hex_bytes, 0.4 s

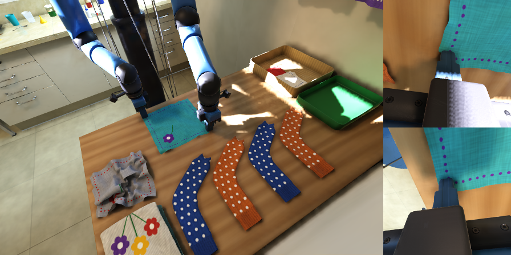R -269 587 571, 0 100 0, 45 0 -89, 0. L 25 586 475, 0 100 0, -45 0 89, 0. Base. Camera 601, -7 77 63, 100 8 0

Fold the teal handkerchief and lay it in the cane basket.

8118C864F7F98048029307F58ED6527F9804801930800800800
